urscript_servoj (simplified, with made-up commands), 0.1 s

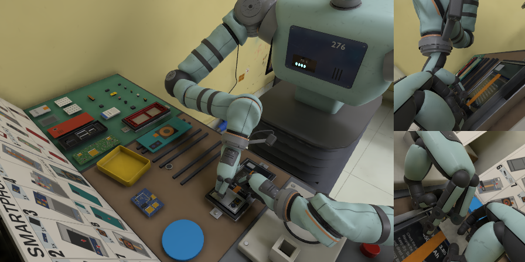R joints 57 33 -59 119 49 -106 100, 471 -16 16, 10 2 -100, 96 26 10, 8, tips 15 24 90, 15 54 91, 5 36 63. L joints 41 39 -35 101 119 -64 -40, 442 23 24, -6 -51 -86, 0 86 -51, 0, tips 18 -37 67, 14 -42 105, 5 -37 62. Torso joints 163. Base. Camera 804 197 537, -56 -52 -64, -69 73 1
right: servoj([0.9922, 0.5702, -1.0227, 2.0796, 0.8622, -1.8524, 1.7387])
right: rq_move(228)
right: set_thumb([0.015, 0.024, 0.090])
right: set_index([0.015, 0.054, 0.091])
right: set_middle([0.005, 0.036, 0.063])
left: servoj([0.7152, 0.6772, -0.6191, 1.7673, 2.0845, -1.1169, -0.7065])
left: rq_move(255)
left: set_thumb([0.018, -0.037, 0.067])
left: set_index([0.014, -0.042, 0.105])
left: set_middle([0.005, -0.037, 0.062])
set_torso([0.163])
set_base([0.000, 0.000, 0.0000])

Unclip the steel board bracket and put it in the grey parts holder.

right: servoj([0.9967, 0.5713, -1.0152, 2.0844, 0.8724, -1.8610, 1.7393])
right: rq_move(230)
right: set_thumb([0.015, 0.025, 0.090])
right: set_index([0.015, 0.054, 0.092])
right: set_middle([0.004, 0.036, 0.063])
left: servoj([0.7137, 0.6682, -0.6295, 1.7536, 2.0681, -1.1168, -0.7127])
left: set_index([0.015, -0.034, 0.102])
left: set_middle([0.005, -0.037, 0.063])
set_base([0.000, 0.000, 0.0003])
